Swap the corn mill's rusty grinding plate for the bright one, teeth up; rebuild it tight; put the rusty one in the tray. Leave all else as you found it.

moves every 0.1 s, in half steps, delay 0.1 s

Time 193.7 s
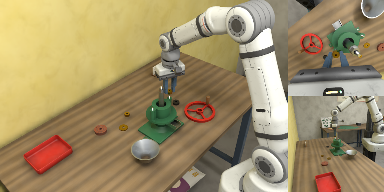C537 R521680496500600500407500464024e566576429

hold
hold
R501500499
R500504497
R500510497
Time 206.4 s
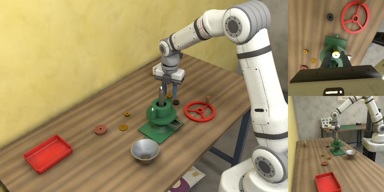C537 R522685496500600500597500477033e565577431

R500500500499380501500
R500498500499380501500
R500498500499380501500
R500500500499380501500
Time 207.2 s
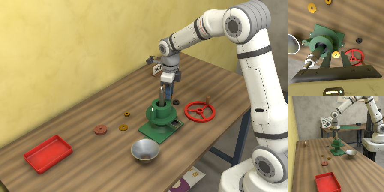C537 R522685496500600500513500599033e565577431

R500500500500380500500
R500498500499380501500
R500500500499380501500
R500500500499380501500
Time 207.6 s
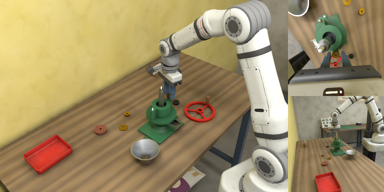C537 R522685496500600500435500576033e565577431

R500500500500406500500
R500500500500450500500
hold
hold
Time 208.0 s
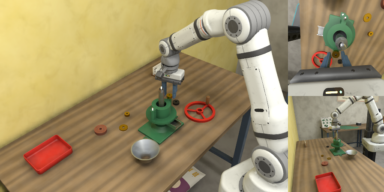C537 R522685496500600500409500542033e565577431

R500500500500502500467
hold
R500500500500500500500
hold
hold
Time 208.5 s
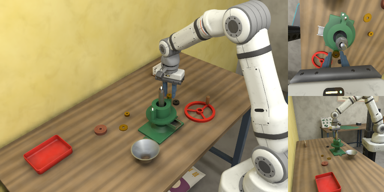C537 R522685496500600500409500542024e565577431

hold
R500500500500526500500
R500500500500570500500
R500500500501604499500
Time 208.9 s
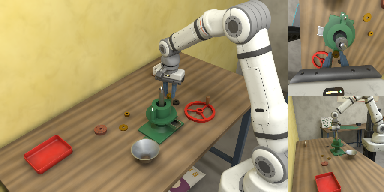C537 R522685496500600500415500552024e565577431

R500500500501616499500
R500500500501618499500
R499500501501620499500
R499500501501620499500
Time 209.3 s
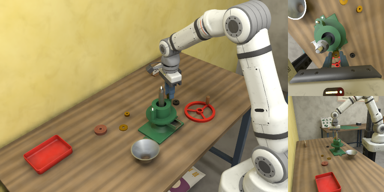C537 R522685496500600500479500598024e565577431

R499500501501620499500
R499500501501620499500
R499500501501620499500
R499500501501620499500
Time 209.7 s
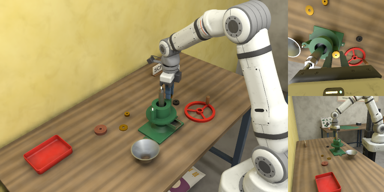C537 R522685496500600500559500581024e565577431

R499500501501620499500
R499500501501620499500
R499500501501620499500
R500500503501620499500
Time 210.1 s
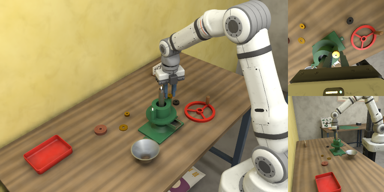C537 R522685496500600500599500510024e565577431

R500500503500618497500
R500500503500618497500
R500500503501620496500
R501500501503620497500
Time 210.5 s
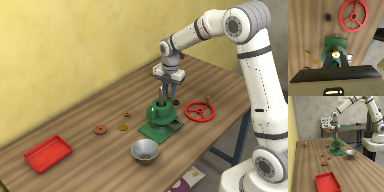C537 R521685496500600499575500433024e565577431

R501500501501620499500
R501500501501620499500
R501500501501620499500
R501500501501620499500
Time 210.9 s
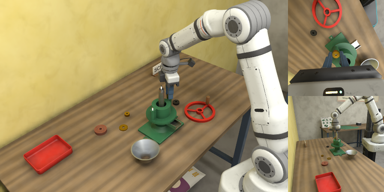C537 R521685496500600500500500400024e565577431

R500500500501620499500
R500500500501594499500
R500500500501550499500
hold
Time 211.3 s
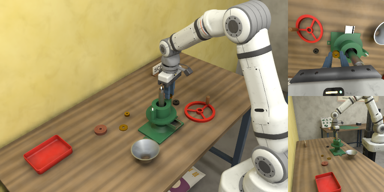C537 R521685496499600500434499425024e565577431

hold
hold
R500500500500500497510
R500500500500500497509
